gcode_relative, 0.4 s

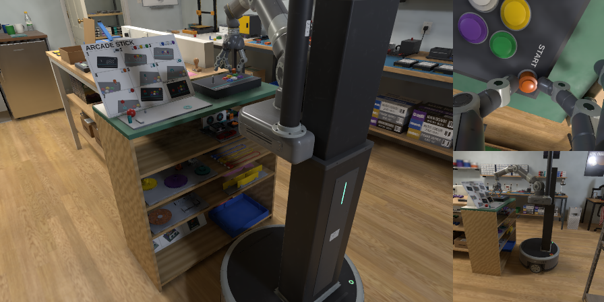R 737 -254 951, 0 0 -100, 91 42 0, 23, tips 0 -25 175, 30 95 176, 0 21 178, -30 94 176. Base. Camera -544 697 1335, 72 -50 -49, -58 -82 -2

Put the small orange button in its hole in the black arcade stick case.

G91 G1 X0.0 Y-0.1 Z-0.4 A0.0 B0.0 C0.0 S30.0
M100 (thumb) 0.0 -9.1 1.6
M100 (middle) 0.0 11.9 2.8
